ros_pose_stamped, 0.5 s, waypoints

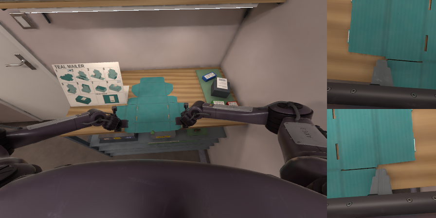R 467 -109 15, 34 2 -94, 10 -99 2, 0. L 426 296 15, 34 7 -94, 11 -99 -4, 0. Base. Head 3 58. Camera 122 6 732, 53 2 -85, 4 -100 0
right_pose: {position: {x: 0.4668, y: -0.1091, z: 0.0148}, orientation: {x: 0.983, y: 0.052, z: 0.175, w: 0.000}}
right_gripper: {position: 0.0000}
left_pose: {position: {x: 0.4256, y: 0.2959, z: 0.0148}, orientation: {x: -0.983, y: -0.051, z: -0.172, w: 0.027}}
left_gripper: {position: 0.0000}
base: {forward: 0.0000, left: 0.0000, turn_left: 0.000}
head: {pan: 0.044, tilt: 1.011}

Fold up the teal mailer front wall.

right_pose: {position: {x: 0.4728, y: -0.1515, z: 0.0126}, orientation: {x: 0.983, y: 0.056, z: 0.174, w: 0.001}}
left_pose: {position: {x: 0.4277, y: 0.2471, z: 0.0130}, orientation: {x: -0.984, y: -0.052, z: -0.172, w: 0.019}}
left_gripper: {position: 0.0005}
base: {forward: 0.0000, left: 0.0001, turn_left: -0.001}
